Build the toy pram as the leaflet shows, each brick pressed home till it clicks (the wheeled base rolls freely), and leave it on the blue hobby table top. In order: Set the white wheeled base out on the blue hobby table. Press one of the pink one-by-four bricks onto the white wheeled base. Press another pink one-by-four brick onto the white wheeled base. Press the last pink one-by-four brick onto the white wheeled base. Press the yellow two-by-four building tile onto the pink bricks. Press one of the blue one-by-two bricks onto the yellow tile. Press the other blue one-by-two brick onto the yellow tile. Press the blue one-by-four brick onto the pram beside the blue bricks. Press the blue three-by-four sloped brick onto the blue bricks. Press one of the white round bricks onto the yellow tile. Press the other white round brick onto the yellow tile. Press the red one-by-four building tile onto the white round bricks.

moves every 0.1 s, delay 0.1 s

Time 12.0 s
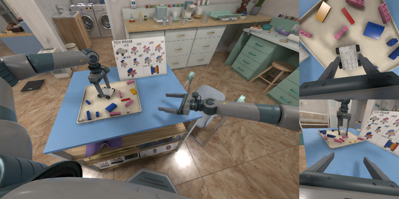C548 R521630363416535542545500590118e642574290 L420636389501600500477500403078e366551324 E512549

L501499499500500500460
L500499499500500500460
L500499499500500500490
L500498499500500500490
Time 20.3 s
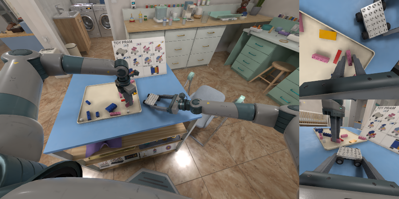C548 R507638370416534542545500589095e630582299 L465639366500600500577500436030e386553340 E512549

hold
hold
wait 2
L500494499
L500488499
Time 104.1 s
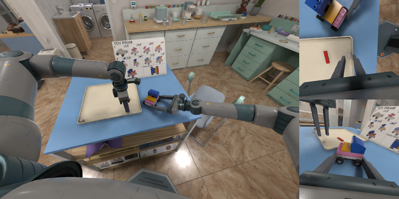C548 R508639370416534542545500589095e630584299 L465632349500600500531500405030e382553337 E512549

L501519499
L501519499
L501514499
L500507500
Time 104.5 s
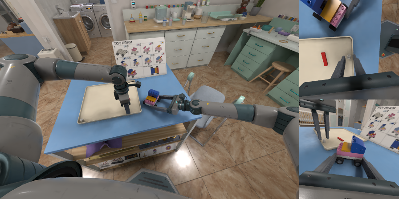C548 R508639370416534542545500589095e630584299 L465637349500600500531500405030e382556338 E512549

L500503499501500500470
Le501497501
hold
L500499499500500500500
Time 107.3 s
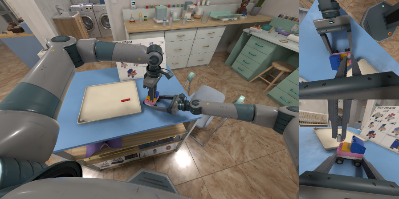C548 R507639370416534542545500589095e630584299 L504621360500600500456500410015e420547354 E512549

L499504499
hold
hold
L500499499
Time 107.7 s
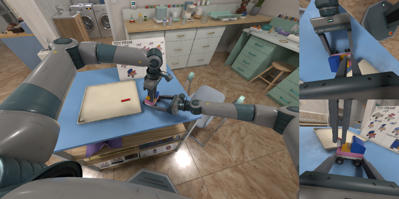C548 R507639370416534542545500589095e630584299 L504624360500600500455500411015e420548354 E512549

hold
L500500499
L500502499
L500505499
L500507499
L500507499
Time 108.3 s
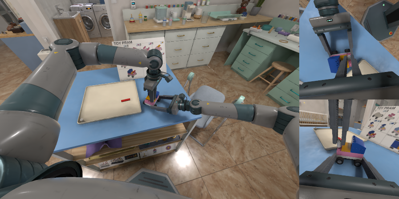C548 R507639370416534542545500589095e630584299 L504625360500600500455500411015e420549354 E512549

L500507499
L500506499
L500505499
L500504499
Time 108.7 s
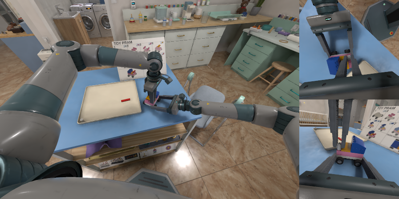C548 R507639370416534542545500589095e630584299 L504627360500600500455500411015e420550354 E512549

L500504499
L500503499
hold
hold
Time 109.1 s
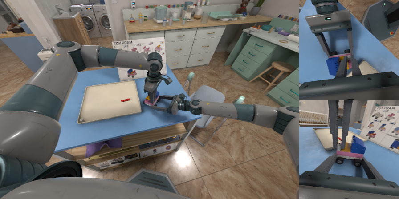C548 R507639370416534542545500589095e630584299 L504628360500600500455500411015e421551354 E512549

hold
L500501499
L500500499
hold
L500500498500500500515
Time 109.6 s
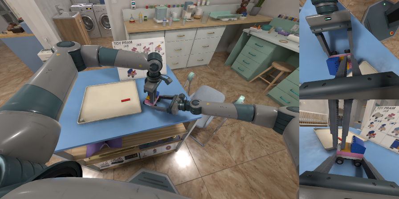C548 R507639370416534542545500589095e630584299 L504628360500600500455500411015e421551354 E512549

hold
hold
hold
L499498499
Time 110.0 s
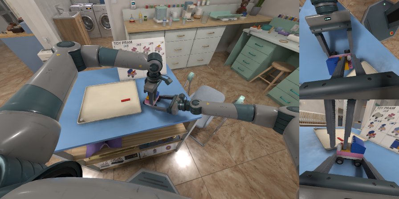C548 R507639370416534542545500589095e630584299 L504628360500600500455500411030e421551354 E512549

L499493499
L500487500
L500477499
L500469499
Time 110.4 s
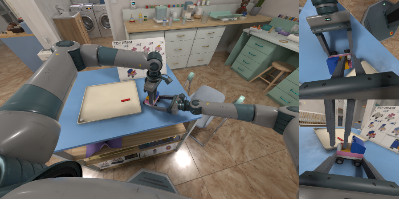C548 R507639370416534542545500589095e630584299 L504627360500600500455500411030e420550354 E512549

L498472499
L495481498
L485490496
L473496492
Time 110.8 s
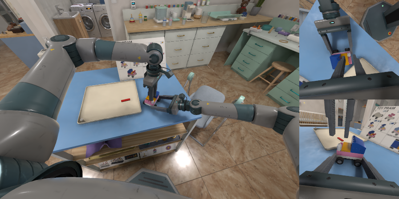C548 R507639370416534542545500589095e630584299 L504618360500600500455500411030e419545353 E512549

L456498488
L442499484e444500482
L431499482e434500475
L426500481e428500468
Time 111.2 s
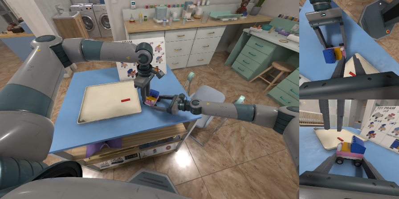C548 R507639370416534542545500589095e630584299 L491617357500600501455500411030e407545350 E512549

L424502480e428502462
L424505480
L424510480
L424514480
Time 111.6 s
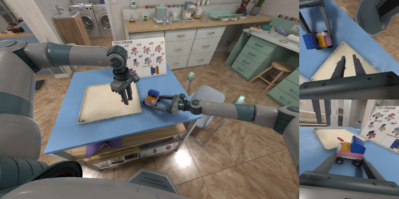C548 R508639370416534542545500589095e631584299 L466617350501600501455501411030e382545337 E512549

L424517479
L425519479
L425520479e447510431
L425519480e452506428
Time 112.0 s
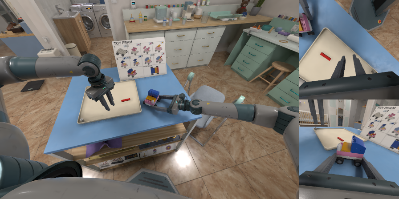C548 R508639370416534542545500589095e631584299 L440623344501600500455501411030e359550316 E512549

L426517480
L428515481
L436510482
L446506485
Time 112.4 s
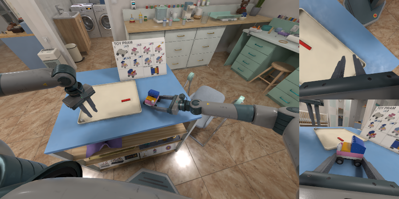C548 R508640370416534542545500589095e631584299 L414630337501600500455500411030e344552290 E512549

L463502490
L478500494
hold
hold
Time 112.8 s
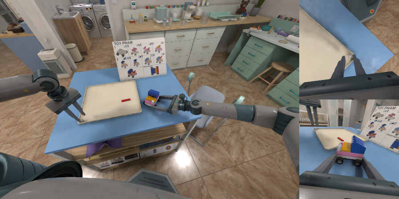C548 R508640370416534542545500589095e631585299 L399632334500600500455500411030e338552275 E512549

L500499499
hold
hold
hold
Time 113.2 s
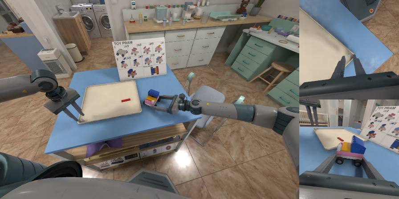C548 R508640370416534542545500589095e631584299 L398632333500600500455500411030e338552274 E512549

hold
L502499499
hold
hold
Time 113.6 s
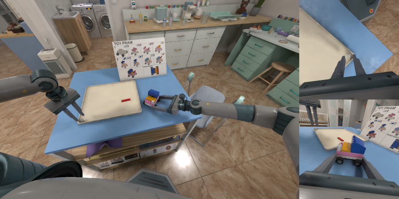C548 R508640370416534542545500589095e631584299 L398632333500600500455500411030e338552274 E512549

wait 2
L501502500
L500506500
L500513500
L500518499
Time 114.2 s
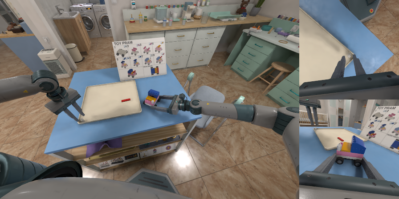C548 R508640370416534542545500589095e631584299 L398633334500600500455500411030e338552275 E512549

L501518499
L501513499
L500506500
L500502499500500500470
